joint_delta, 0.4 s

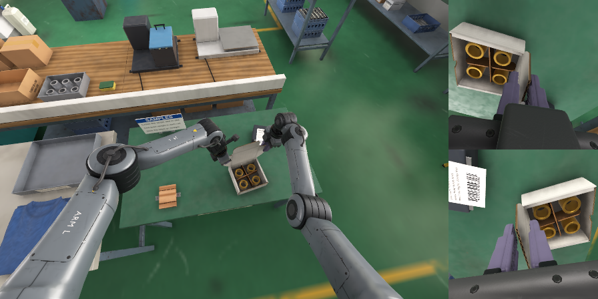R joints 40 -3 13 47 -23 -91 -88, 626 -208 984, -5 19 -98, -97 -23 0, 20. L joints 73 7 -104 60 -56 -4 -102, 556 -5 983, 9 -19 -98, 90 43 0, 15. Torso joints 632. Base. Head 0 63. Camera 223 0 1745, 45 0 -89, 0 -100 0

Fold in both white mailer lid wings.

R408469496655601496674480 L458497572542452352813485 B500500500 E500500
